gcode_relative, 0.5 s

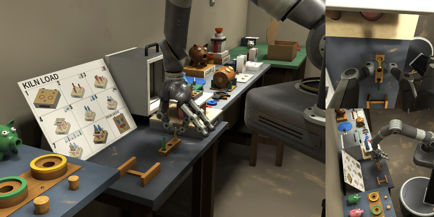R 565 95 59, -3 -1 -100, -84 -54 3, 5, tips 0 -16 176, 30 124 157, 0 13 178, -30 125 157. Base. Camera -431 701 534, 83 -46 -32, -49 -87 0

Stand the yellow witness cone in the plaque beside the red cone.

G91 G1 X-0.2 Y-0.3 Z9.8 A0.0 B0.0 C0.0 S0.0
M100 (thumb) 0.0 1.2 -0.6
M100 (index) 0.0 -5.7 4.7
M100 (middle) 0.0 -3.1 -1.5
M100 (ring) 0.0 -7.6 6.3
